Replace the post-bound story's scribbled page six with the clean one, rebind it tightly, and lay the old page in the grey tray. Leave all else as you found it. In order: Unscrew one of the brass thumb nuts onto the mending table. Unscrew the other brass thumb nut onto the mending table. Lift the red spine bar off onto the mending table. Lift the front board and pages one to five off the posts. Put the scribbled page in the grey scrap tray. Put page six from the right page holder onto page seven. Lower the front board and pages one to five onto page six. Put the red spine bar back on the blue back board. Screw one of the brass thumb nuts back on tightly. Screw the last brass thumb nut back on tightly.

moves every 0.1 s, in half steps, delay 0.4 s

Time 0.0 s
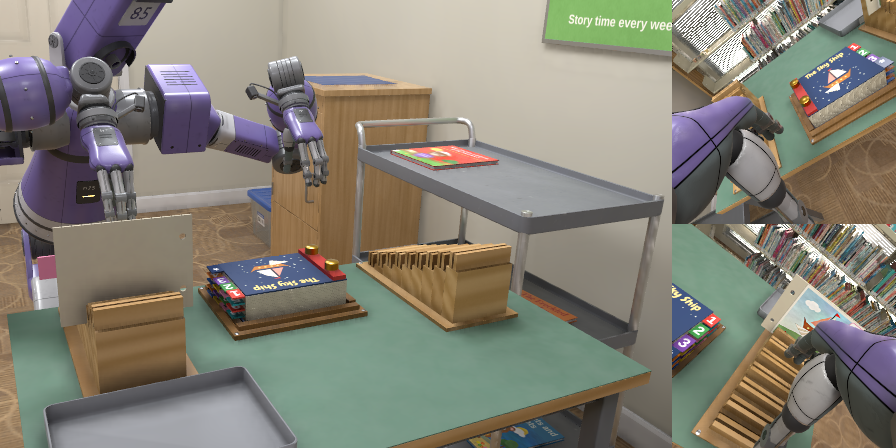C518 R413586525500600500549500413096t515488623i521606624m504606625r487607622e334548513 L484587604500600499451501587096t515512623i521394624m504394625r487393622e474591679

hold
R500496500 L500496500
R500486500e506508498 L500488500e501490497
R500474500e508510499 L500476500e499480498
R500466500e507500501 L500466500e500468500
R500458500e506488504 L498458501e502460499
R500448500e509480505 L501448502e506452498
R501444502e509474505 L500442500e506448498
R501450502497500499500e507472506 L500448500e504452500
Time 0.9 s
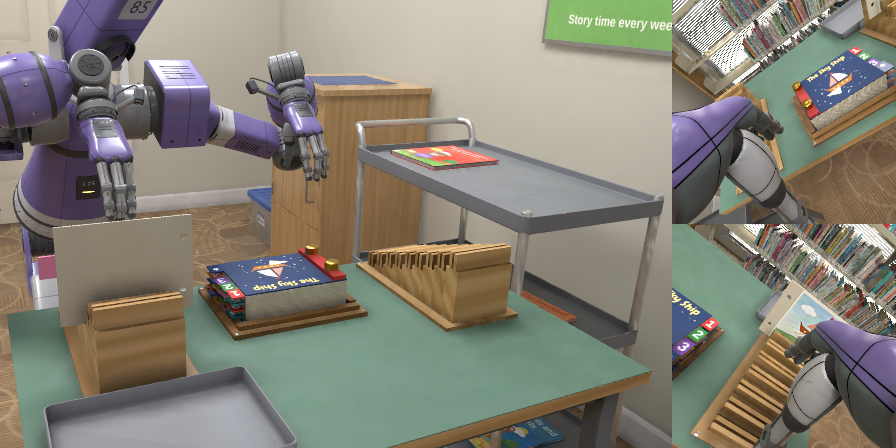C518 R413581525500600500549500413096t515488623i521606624m504606625r487607622e335549513 L484583604500600499451501587096t515512623i521394624m504394625r487393622e474589678

R500456500e502474506 L500456500499500498500e501458502
R500456500500500500500e502472506 L500458500e501460502
R500456500e504472505 L500456500e502458499
R500460500e502472506 L500458500e500460500
R500458500e502470506 L500456500e501456502
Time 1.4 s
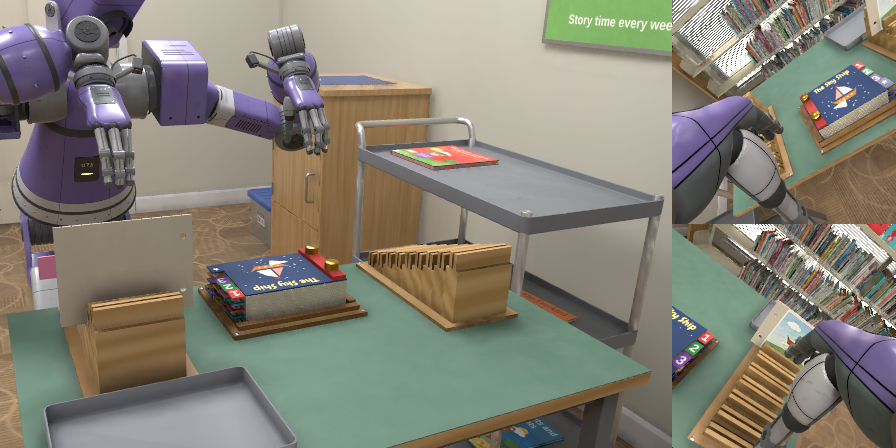C518 R413568525500600499549499413096t515488623i521606624m504606625r487607622e336544514 L484570604500600499451501587096t515512623i521394624m504394625r487393622e475576678

R500456500e502470506 L500456500e501456502
R500456500e502468506 L500456500e501458502
R500458500e500468506 L500458500e498460501
R500458500e501470508 L500458500e499458503
R500454500e501468508 L500456500e499456503
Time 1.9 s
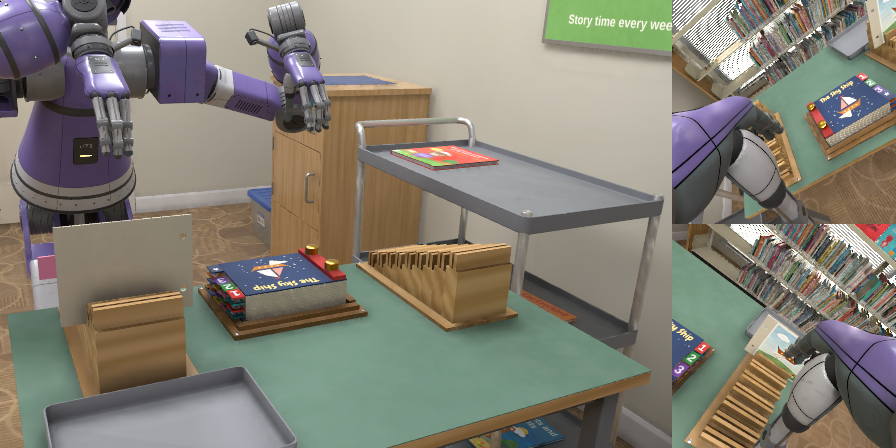C518 R413556525500600499549499413096t515488623i521606624m504606625r487607622e337536516 L484558604501600499451502587096t515512623i521394624m504394625r487393622e476564678

R500458500e502470510 L500458500e497456503
R500460500e500472511 L500458500e497458503
R500466500e499474513 L500464500e493460505
R500476500e499484513 L502476499e491470506
Re504502509 L501488497501500502500
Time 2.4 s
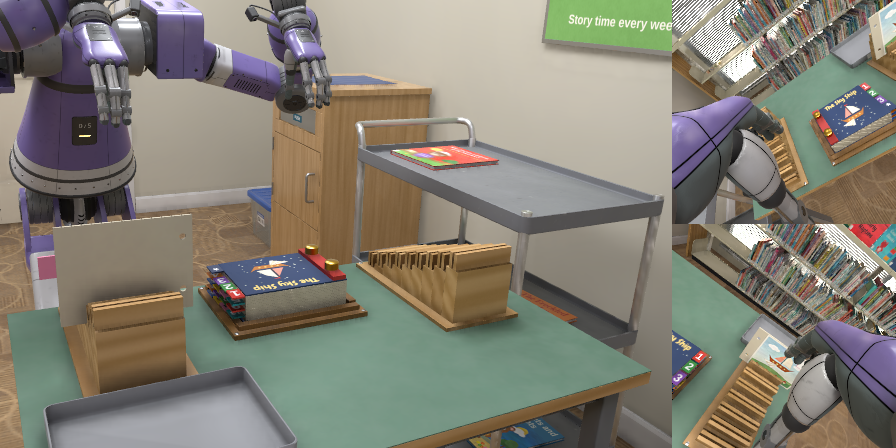C518 R413544525500600499549499413096t515488623i521606624m504606625r487607622e338527518 L484546604501600499451502587096t515512623i521394624m504394625r487393622e476552678

R501502497 L499500498
R501502497
R500496500500500500500
hold
hold
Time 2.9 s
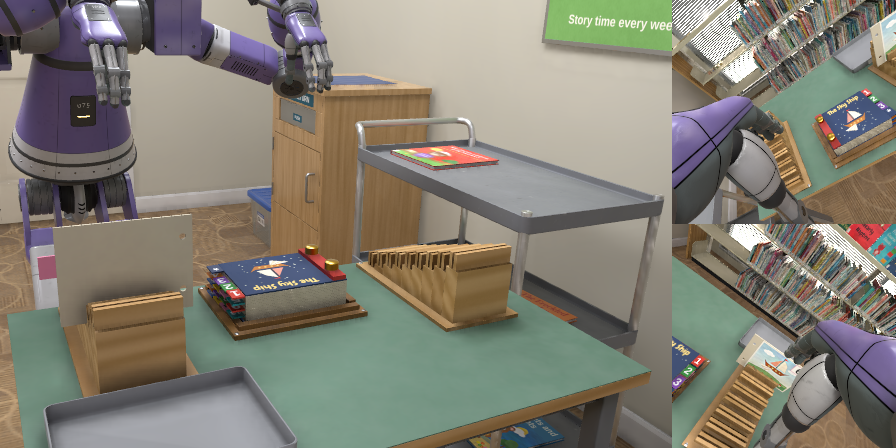C518 R413538525500600499549499413096t515488623i521606624m504606625r487607622e338522521 L484539604500600499451501587096t515512623i521394624m504394625r487393622e474543679

B501501500
B504504502
B509509506
L504500500 B515515510
B520520512
B525525515
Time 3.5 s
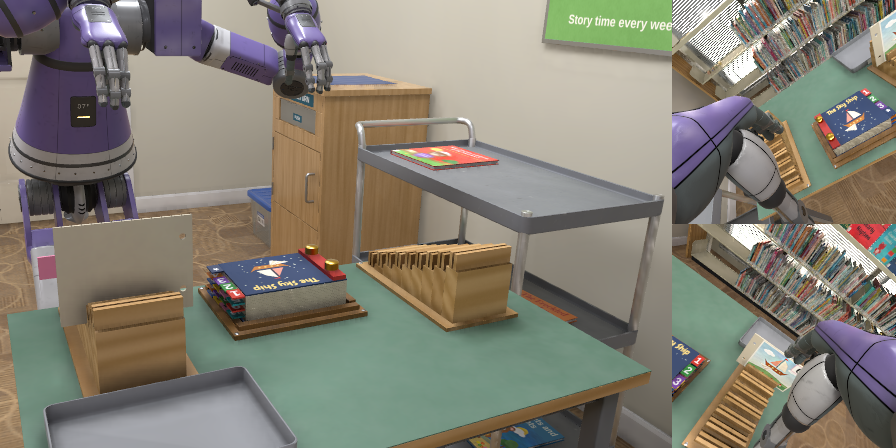C518 R413538525500600500549500413096t515488623i521606624m504606625r487607622e338523521 L484539604500600499451501587096t515512623i521394624m504394625r487393622e475543679

B528528517
B531532519
B534535521
B536537523
B536537523
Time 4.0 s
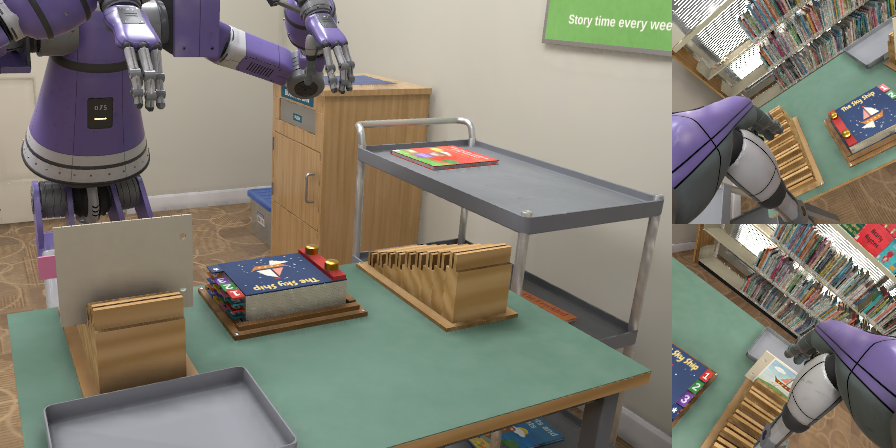C518 R426538524500600500551500414096t515488623i521606624m504606625r487607622e354523517 L494539605500600499449501586096t515512623i521394624m504394625r487393622e484543680

B536537522
B536537522
B534535521
B532533520
B529529518
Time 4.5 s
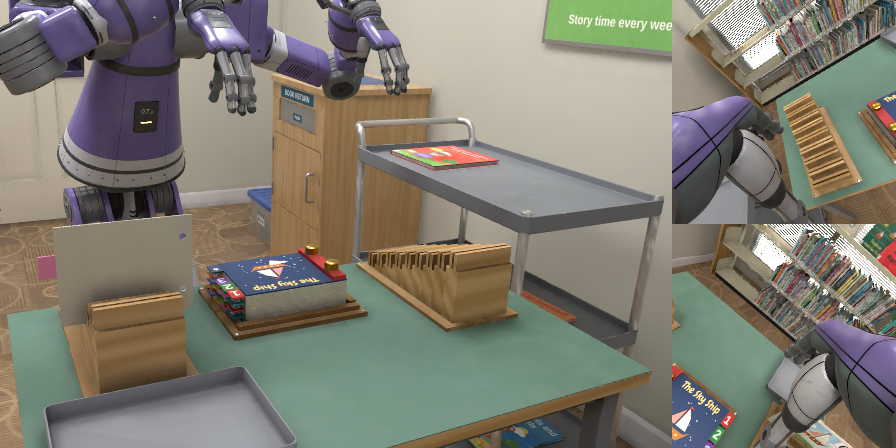C518 R463538523500600500559500419096t515488623i521606624m504606625r487607622e389523510 L524540610500600499441501581096t515512623i521394624m504394625r487393622e506543683

B525526516
B521521513
B516516510
B511511507
B506506503
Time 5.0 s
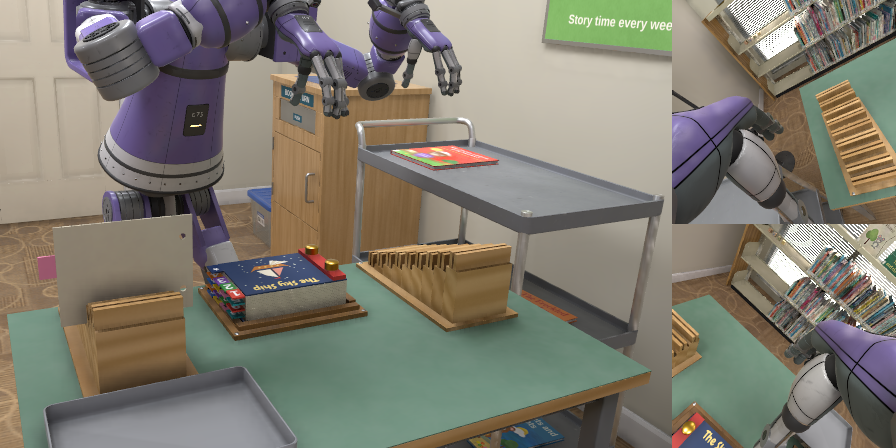C518 R497538525500600500565500424096t515488623i521606624m504606625r487607622e423523507 L551540617500600499435501576096t515512623i521394624m504394625r487393622e526543688

hold
hold
hold
hold
hold
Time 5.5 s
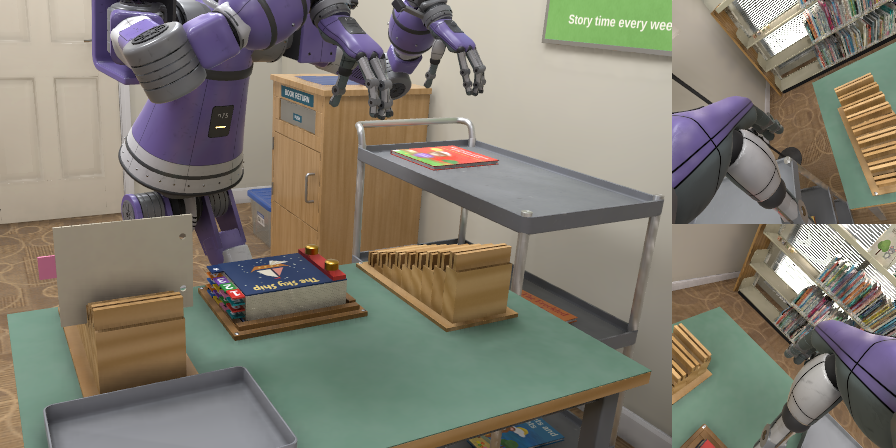C518 R511538527500600500567500426096t515488623i521606624m504606625r487607622e438523506 L562540620500600499433501574096t515512623i521394624m504394625r487393622e535543691

hold
R500502500504502499500
R498508501510508494500
R497516499522514489500
R497522499530522484500
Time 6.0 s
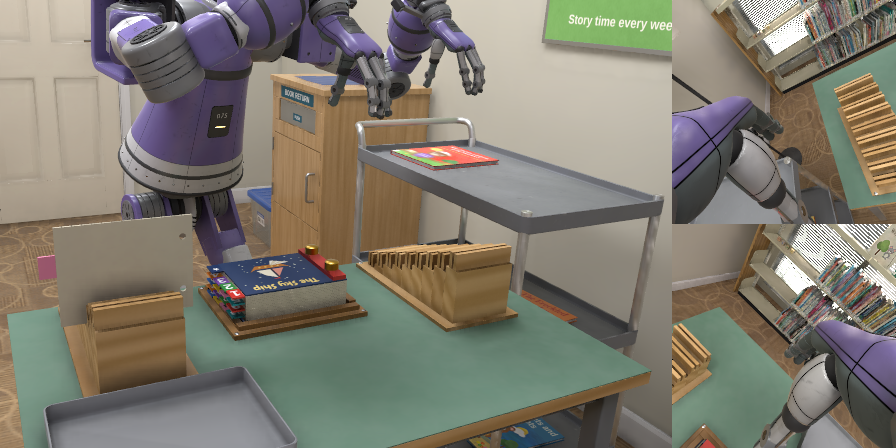C518 R510538527500600500567500426096t515488623i521606624m504606625r487607622e438523506 L561539620500600499433501574096t515512623i521394624m504394625r487393622e535543691

R495528498539530480500
R491534495549538476500
R485536489555546476500
R480538482559554476500
R475540476564560476500
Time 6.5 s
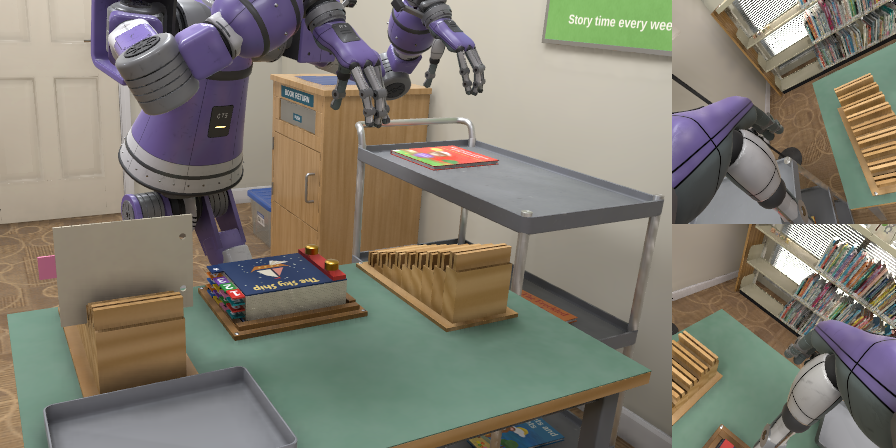C518 R510541527508599513559506420096t515488623i521606624m504606625r487607622e435528506 L561539620500600499433501574096t515512623i521394624m504394625r487393622e535543691

R468540470565566478500
R460540464564570483500
R451542459565572485500
R443542456563574485500
R442538457556572490500
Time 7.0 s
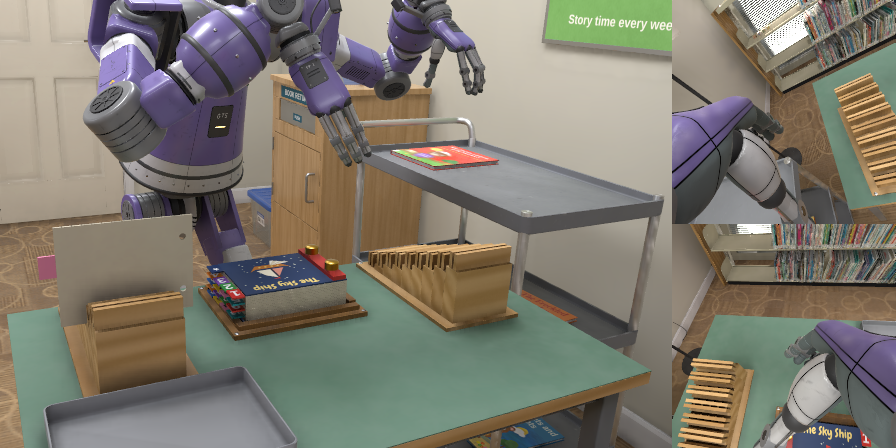C518 R507550525544575549525542413096t515488623i521606624m504606625r487607622e421548507 L561539620500600499433501574096t515512623i521394624m504394625r487393622e535543691

R441536461551566492500e421528534
R440534464547562494500e422518531
R442528469541554494500e432510529
R449524475533546497500e444506527
R458520480527538498500e454502521
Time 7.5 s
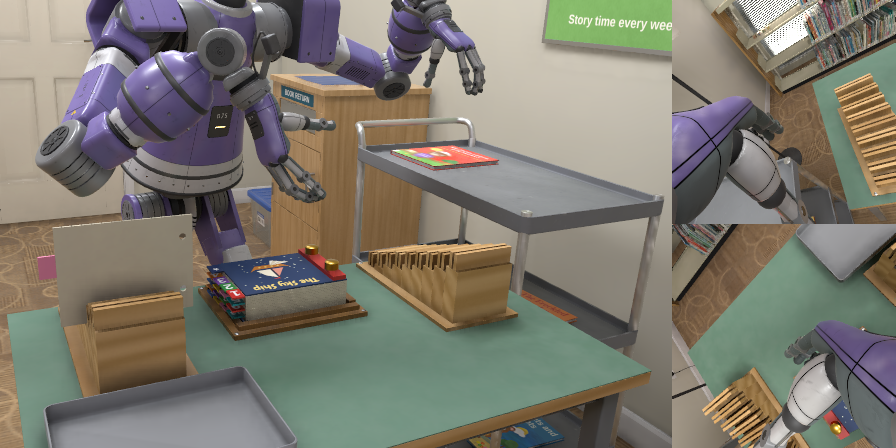C518 R497558515581541542488581443096t515488623i521606624m504606625r487607622e399563515 L561539620500600499433501574096t515512623i521394624m504394625r487393622e535543691

R468514485521528498500e467500515
R479508491514520498500e478500511
R489502494506510500500
R496504500
hold
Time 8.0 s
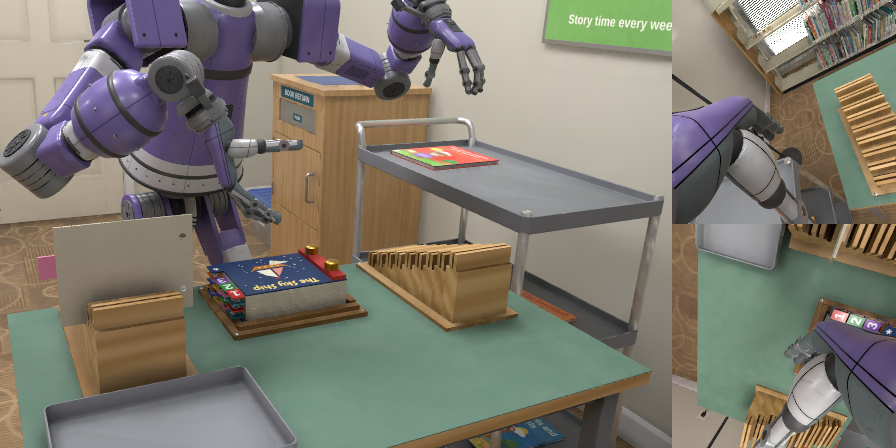C518 R482566504596526506474596492096t515488623i521606624m504606625r487607622e382566523 L561539620500600499433501574096t515512623i521394624m504394625r487393622e535543691

hold
hold
Li499500500m500504500
Li498500500m500524497r500516501
Li496500500m501551480r500544493
